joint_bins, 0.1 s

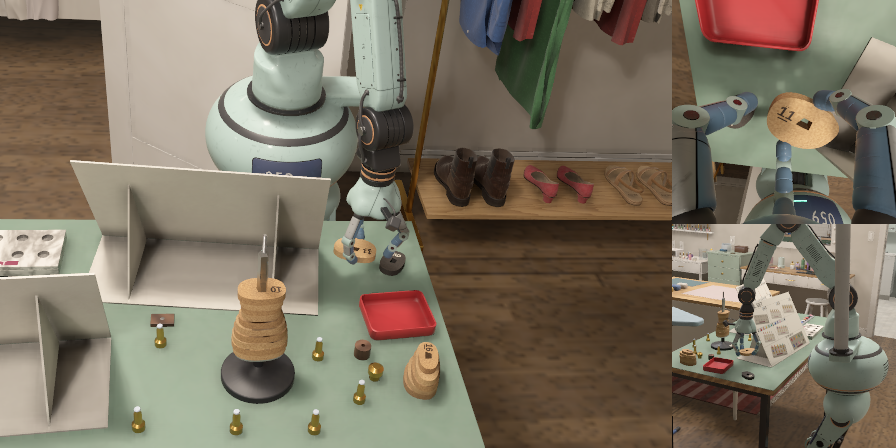R joints -19 29 126 -5 19 132, 365 127 86, 1 0 -100, -32 -95 -1, 62, tips 0 -37 146, 35 20 147, -34 19 147. Torso joints 310. Base. Camera 1527 -155 991, -80 15 -58, 12 99 9

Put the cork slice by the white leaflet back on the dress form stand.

131 123 119 131 143 118 84 128 128 128 127 128 127 128 128 128 128 128 128 128
